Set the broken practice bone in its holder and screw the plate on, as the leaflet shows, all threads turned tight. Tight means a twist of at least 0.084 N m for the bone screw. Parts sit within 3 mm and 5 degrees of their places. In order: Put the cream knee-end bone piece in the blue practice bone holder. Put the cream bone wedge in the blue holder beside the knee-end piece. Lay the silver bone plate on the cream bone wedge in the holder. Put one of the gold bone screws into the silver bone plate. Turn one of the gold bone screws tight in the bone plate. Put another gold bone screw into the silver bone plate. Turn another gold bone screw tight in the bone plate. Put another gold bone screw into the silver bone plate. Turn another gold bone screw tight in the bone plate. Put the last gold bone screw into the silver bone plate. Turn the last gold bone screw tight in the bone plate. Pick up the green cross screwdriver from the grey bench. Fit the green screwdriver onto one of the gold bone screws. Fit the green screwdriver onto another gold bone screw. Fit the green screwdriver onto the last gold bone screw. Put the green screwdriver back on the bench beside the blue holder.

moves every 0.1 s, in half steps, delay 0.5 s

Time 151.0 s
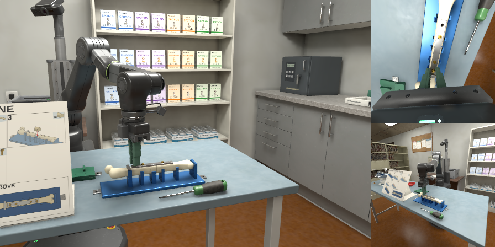C512 R462576454500600500572500430013e413492528

R498498500500396500500
R498498500500396500500
R498498502500398500500
R498498502500398500500
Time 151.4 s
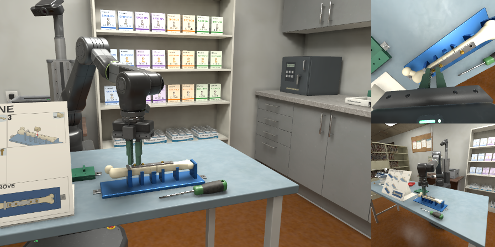C512 R462576454500600500600500491013e413492528

R498498502500396500500
R498498500500396500500
R498498500500398500500
R496498501500398498500
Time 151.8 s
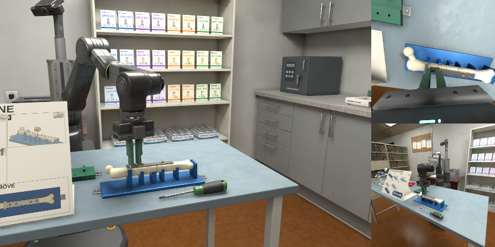C512 R462576454500600500570500571013e413492528

R496498501500396498500
R498498500500396500500
R498498502500398500500
R498498502500398500500
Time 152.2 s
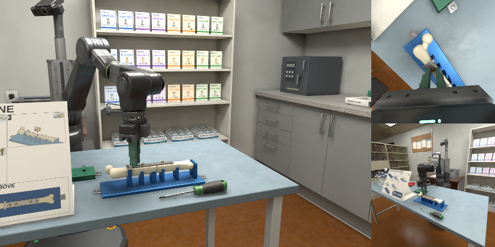C512 R462576454500600500500500600013e413492528

R498496500500398500500
R498498500500396498500
R498498502500396498500
R497498503500398500500
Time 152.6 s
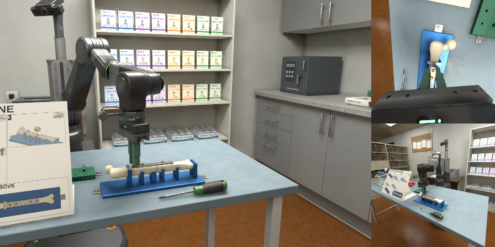C512 R462576454500600500429499571013e413492528

R498498500500404500500
R498498500500440500500
hold
hold
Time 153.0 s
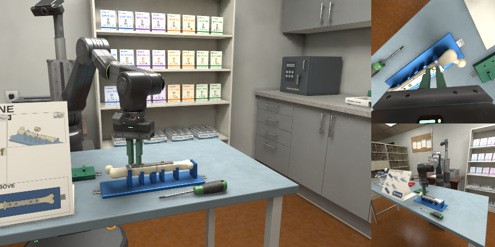C512 R462576454500600501401500510013e413492528

R498498500500500498488
hold
hold
hold
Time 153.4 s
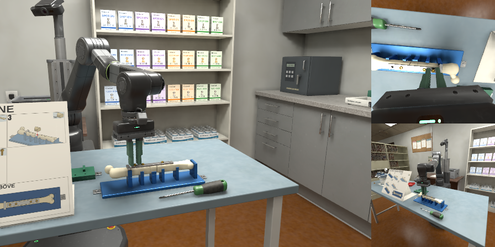C512 R462576454499600500415500448013e413492528

hold
hold
hold
hold
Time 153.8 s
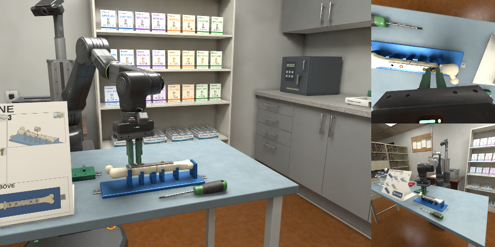C512 R462576454500600500415500448013e413492528

R498500502500544500500
R498500502500586500500
R498500502500602500500
R498500502500602500500
R498500502500602500500
R498500502500602500500
